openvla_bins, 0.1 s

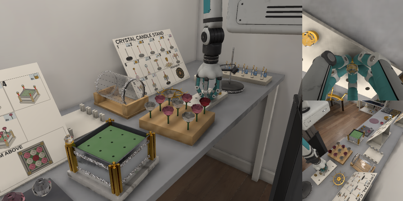R 246 -20 986, 3 91 41, -90 21 -39, 17, tips 0 -17 146, 15 -5 146, 9 13 146, -10 13 146, -16 -5 146. Base. Camera 431, -3 -91 -41

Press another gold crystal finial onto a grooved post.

128 125 127 128 128 128 0 128 131 126 124 129 124 126 125 124 130 125 124 132 129 124 128 128 128
